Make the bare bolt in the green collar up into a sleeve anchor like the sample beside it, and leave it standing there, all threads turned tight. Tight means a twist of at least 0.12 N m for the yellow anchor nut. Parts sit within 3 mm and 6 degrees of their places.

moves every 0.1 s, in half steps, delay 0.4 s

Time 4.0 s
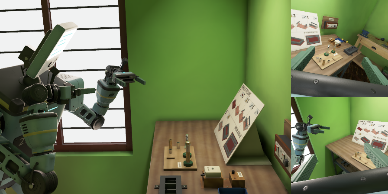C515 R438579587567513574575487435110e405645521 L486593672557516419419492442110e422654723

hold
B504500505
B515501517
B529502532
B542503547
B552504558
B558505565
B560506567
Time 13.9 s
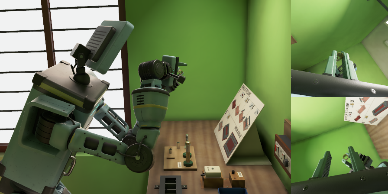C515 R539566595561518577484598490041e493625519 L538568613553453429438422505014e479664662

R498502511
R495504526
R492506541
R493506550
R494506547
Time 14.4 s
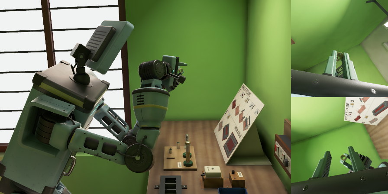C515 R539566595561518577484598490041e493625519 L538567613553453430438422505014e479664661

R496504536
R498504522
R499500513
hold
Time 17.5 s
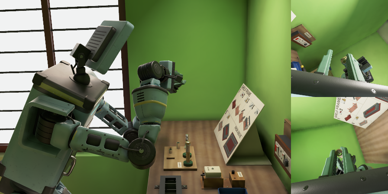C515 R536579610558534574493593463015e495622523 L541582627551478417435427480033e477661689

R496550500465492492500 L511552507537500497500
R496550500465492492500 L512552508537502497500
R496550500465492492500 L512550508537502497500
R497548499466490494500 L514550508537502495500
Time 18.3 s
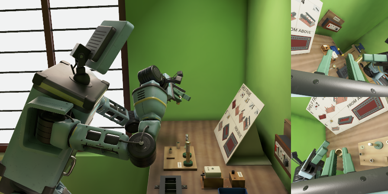C515 R534600610557560557509564423015e495617520 L546603629549520415431449448033e478652703

R497546499465492492500 L512550510537500497500
R497548499465492492500 L512550510537500497500
R497546499467492491500 L512548510537502497500
R497542499467494493500 L511544513535502496500
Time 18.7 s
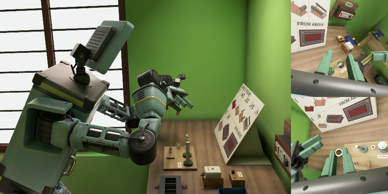C515 R534612609557570542519538409015e496614521 L549616632549544425429470436033e480646708

R497534499474494493500 L510536509528502496500
R497524499482496496500 L507526506518500497500
R500512500490498497500 L503514503511500500500
R500504500
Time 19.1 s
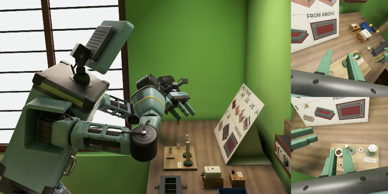C515 R533622609560575526526512404015e497612524 L552626634550562439428491432033e482642709

hold
hold
hold
R509502501
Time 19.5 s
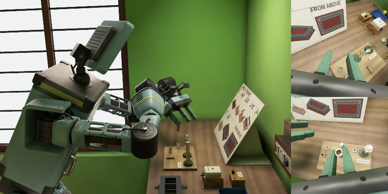C515 R533626609562576518529500404015e497611526 L553631636550568447427500431033e483640709

R520504503
R534508506
R541510506
R534508504
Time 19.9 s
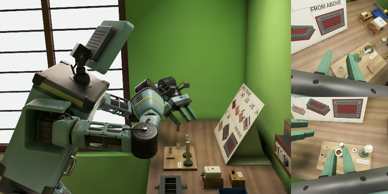C515 R534626608562576518529500404015e497611526 L553631635550568447427500431033e483640709

R522506502
R510506503
R503512501
R500522500
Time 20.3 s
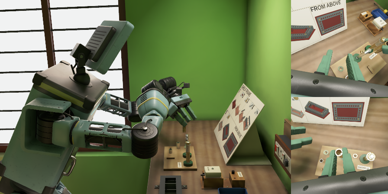C515 R541628610562576518529500404015e498612527 L553631635550568447427500431033e483641709

R500532500
R500544500
R500554500
R500558500
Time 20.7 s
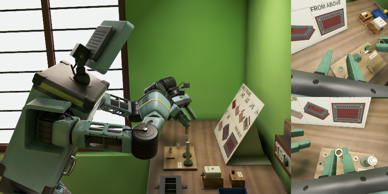C515 R543631610562576519529500404015e497613527 L553631635550568447427500431033e483641709

R500560500
R499556498
R500550500
R500532500
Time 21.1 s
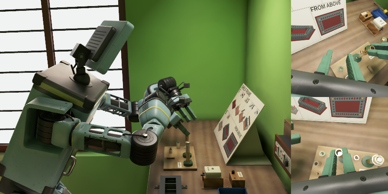C515 R543640610562576519529500404015e496618526 L553631635550568447427500431033e483641709

R500518500
hold
R500502500
hold
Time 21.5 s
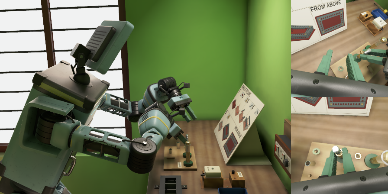C515 R543652610562576519529500404015e494625525 L553631635550568447427500431033e483641709

hold
R500500500500500500520
hold
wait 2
R497494499 L494506500
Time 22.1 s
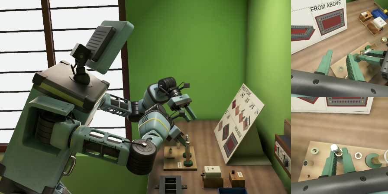C515 R542653610562576519529500404015e494626525 L553631635550568447427500431033e483641709

R492486496 L482516498503500501500
R482472492 L465530498506502504500
R471458485500498500500 L445546501507504508500e471522515
R464452473500494500500 L431558504508504510500
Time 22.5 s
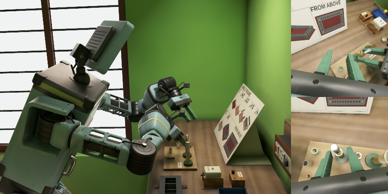C515 R542653610562576519529500404035e494626525 L553631635550568447427500431033e483641709

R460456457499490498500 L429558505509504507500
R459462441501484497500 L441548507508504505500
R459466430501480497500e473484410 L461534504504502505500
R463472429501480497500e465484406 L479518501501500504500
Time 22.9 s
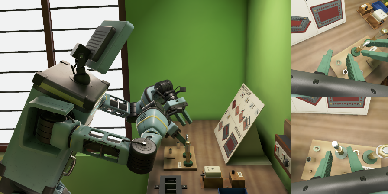C515 R538646607562576520530500405035e494623521 L544639636547572449426500432033e477645713

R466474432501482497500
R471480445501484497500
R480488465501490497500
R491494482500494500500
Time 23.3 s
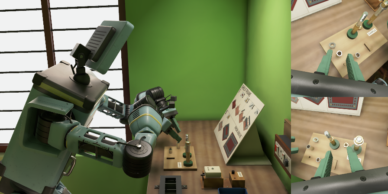C515 R529638594561575528541500409035e489620503 L533648637543576451425500434033e471647717

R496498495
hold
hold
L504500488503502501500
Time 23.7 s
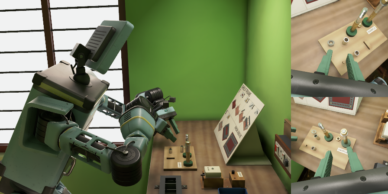C515 R523634584559573534550500413035e482619492 L532648637543576452425500434033e471647717

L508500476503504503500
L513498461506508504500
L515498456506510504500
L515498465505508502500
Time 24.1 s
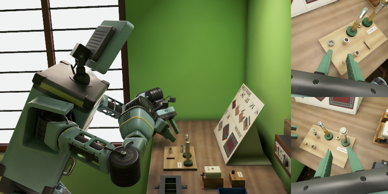C515 R523634584558574535551500414035e482619492 L532648637543577452425500434033e472647716

L511500479503504503500
R500498500 L505500490501502502500
hold
hold
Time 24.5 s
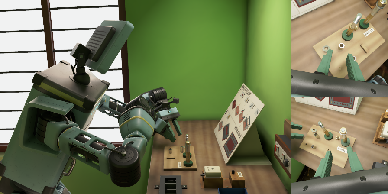C515 R523634584558574534551500414035e482619492 L535648628537580452421500438033e480646708

hold
L505512496
L507524491
L510536488
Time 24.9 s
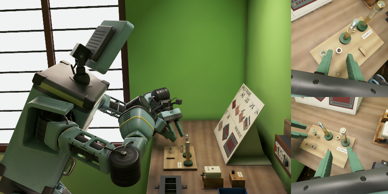C515 R523634584558574534551500414035e482618492 L536648626536580453421500439033e481646707

L511542485
L510540486
L509530490
L504518494
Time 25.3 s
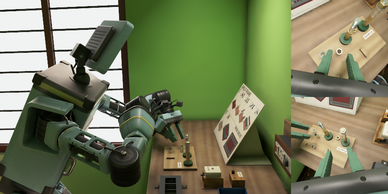C515 R523634584558574534551500414035e482618492 L538653625536580453421500439033e480648706

L503510497
L501504497
hold
hold
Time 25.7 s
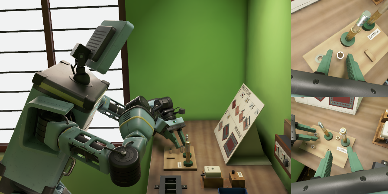C515 R523634584558574534551500414035e482618492 L540659623536580453421500439033e479651704

hold
hold
L497500499500500500467
hold
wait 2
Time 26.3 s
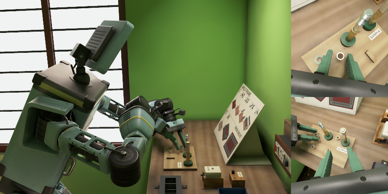C515 R523634584558574534551500414035e482618492 L540660622536580453421500439033e479651704

L500496500
L500482500
L500468500
L500462500
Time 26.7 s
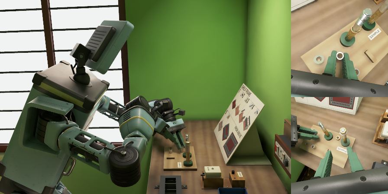C515 R523634584558574534551500414035e482618492 L539660622536580453421500439015e479651704

L500460500
L499442498
L498422494500502500500
L494412485
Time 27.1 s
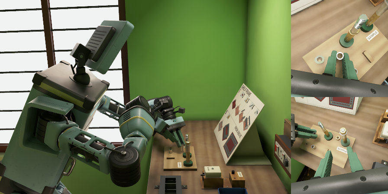C515 R523634584558574534551500414035e482618492 L539655622536580453421500439015e481649703

L493416477500504500500
L494438479
L496462484500502500500
L500484494
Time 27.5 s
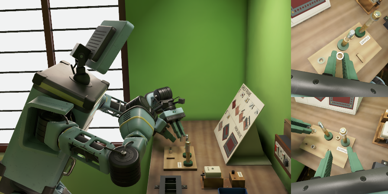C515 R523634584558574534551500414035e482618492 L539641621536580452420500440015e488642700

hold
L500500500
hold
L499500498
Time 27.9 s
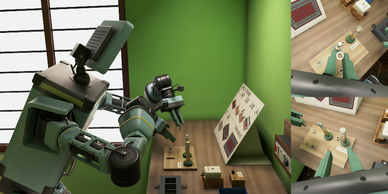C515 R523634584558574534551500414035e482618492 L538629617535580452419500441015e493636696

L505502492
L513504484
L522506474
L527506469e513500465
L522506473
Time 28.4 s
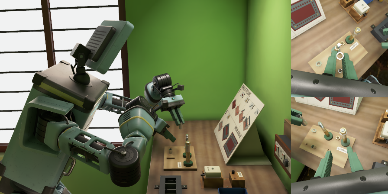C515 R523634584558574534551500414035e482618492 L538629617535580452419500441015e493636696

L515504482
L508506493
L502508499
L500516500
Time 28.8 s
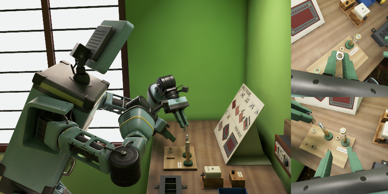C515 R523634584558574534551500414035e482618492 L543631610535580452419500441015e496636690

L500522500
L500534500
L498542501
L498542501
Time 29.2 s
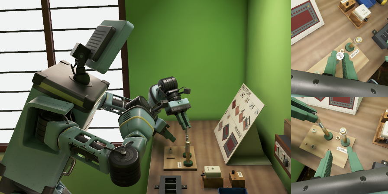C515 R523634584558574534551500414035e482618492 L544632610535580452419500441015e496636689

L500534500
L500524500
L500512500
L500504500
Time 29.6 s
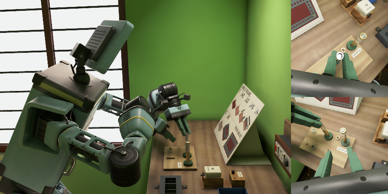C515 R523634584558574535551500414035e482618492 L544641610535580452419500441015e493641691

hold
hold
L500500500500500500520
hold
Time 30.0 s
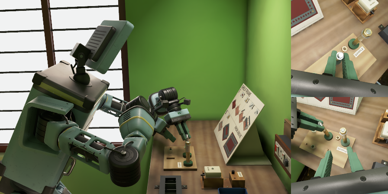C515 R523634584558574534551500414035e482618492 L544644610535580452419500441015e491643691

hold
hold
L497494503
L494484507
L490472519
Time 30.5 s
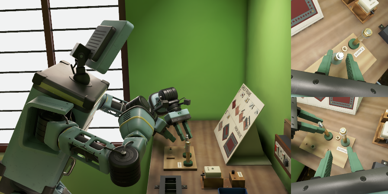C515 R523634584558574534551500414035e482618492 L544644610535580452419500441035e491643691

L487466533501496502500
L491482550503488501500
L497516565503478501500
L504544573501470504500
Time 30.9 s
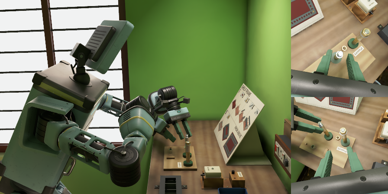C515 R523634584558574535551500414035e482618492 L543641611535580452419500441035e492642693

L508556572501470504500
L507550559503474501500
L504532539503482501500
L503516520
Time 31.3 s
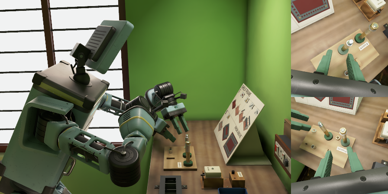C515 R523634584558574535551500414035e482618492 L542643625541581458429500430035e487643702

L503506507500496500500
L501502502
hold
hold
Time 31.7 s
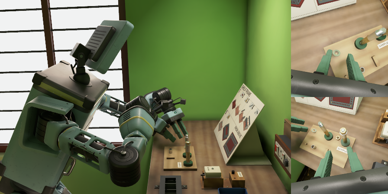C515 R523634584558574535551500414035e482618492 L543650634545582465439500421035e481645707

L504512499
L509526495
L512540491
L514546491
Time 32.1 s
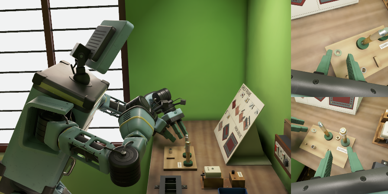C515 R523634584558574534551500414035e482618492 L543651634546582466440500420035e480645708

L512542491
L511530494
L507518495
L503510497
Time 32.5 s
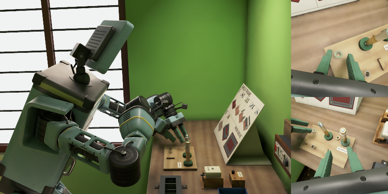C515 R523634584558574534551500414035e482618492 L545658633546582466440500420035e479648707

L501504497
hold
hold
hold
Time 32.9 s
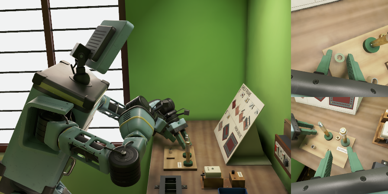C515 R523634584558574534551500414035e482618492 L547663632546582466440500420035e478650706

hold
L500502500
L498502501500500500465
hold
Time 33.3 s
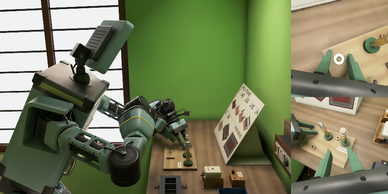C515 R523634584558574535551500414035e482618492 L547663631546582466440500420035e478650705

hold
hold
L501500497
L501484497
L500468500
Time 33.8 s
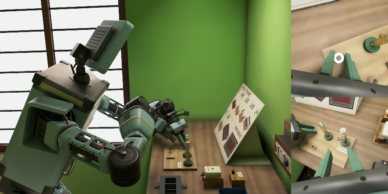C515 R523634584558574535551500414035e482618492 L547663632546582466440500420022e478650706

R500500500 L500464500e512492493
L499468496
L493456488500498500500
L485440476500496500500
L476432460501492502500
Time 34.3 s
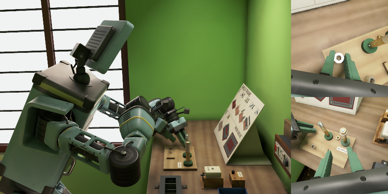C515 R523634584558574534551500414035e482618492 L547659631546582466440500420022e480649705

L470432447503490501500
L466436444502490499500e550458456
L468442450500490500500e544444471
L478458465500492500500e533450481
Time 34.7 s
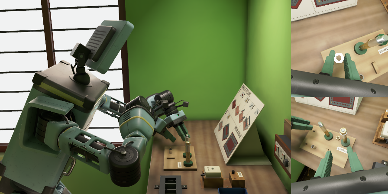C515 R523634584558574534551500414035e482618492 L544648628546582467442500419022e486645700

L488476479e519468489
L495490491e509486496
L499496498498500501500
hold
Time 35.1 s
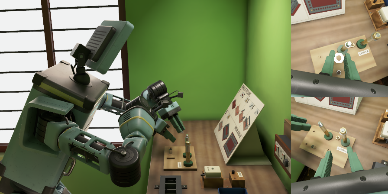C515 R523634584558574535551500414035e482618492 L538635616549582471448501414022e495635692

L500500500
hold
L509502495e504492499
L517504489e507484497
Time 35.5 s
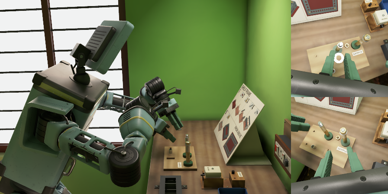C515 R523634584558574534551500414035e482619492 L537633615549582471449500414022e497633692

L529506481e511478494
L536506476500500500500e511482485
L531504480
L519504489
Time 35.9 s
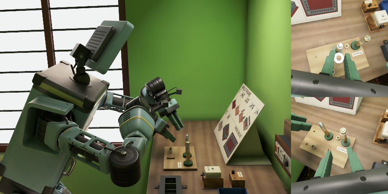C515 R523634584558574534551500414035e482619492 L538633613549582471449500414022e497632691

L509504495
L502508499
L500514500
L500518500
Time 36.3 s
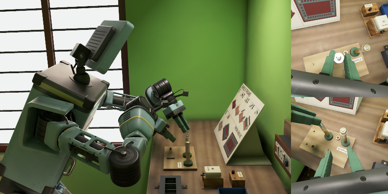C515 R523634584558574535551500414035e482618492 L545634609549582471449500414022e499629689

L500520500
L500518500
L500514500
L500508500
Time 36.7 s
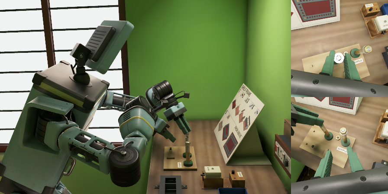C515 R523634584558574535551500414035e482618492 L545637609549582471449500414022e498631689

L500504500
hold
hold
hold
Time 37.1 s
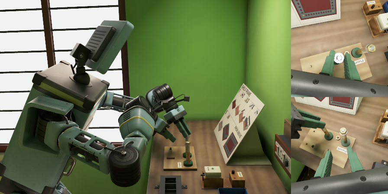C515 R523634584558574534551500414035e482618492 L545640609549582471449500414022e498632689

L500500500500500500514
hold
hold
hold
R498496505499502498491 L496492501
